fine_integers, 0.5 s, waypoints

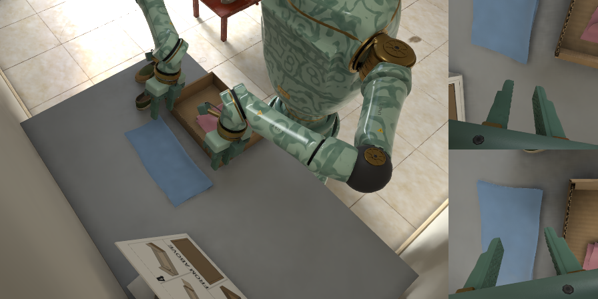R 548 -116 93, 27 2 -96, -93 -24 -27, 52. L 523 136 118, 23 0 -97, -97 0 -23, 25. Base. Camera 801 499 926, -33 -41 -85, -80 60 2
54769,-11595,9336,-23182,18118,-3078,5240,52292,13557,11798,-21032,20929,-2371,2539,0,0,0

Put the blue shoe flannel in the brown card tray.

57176,-7835,9995,-28438,11066,-1911,5240,47533,25498,16311,-22022,21958,-530,2539,10,-13,0
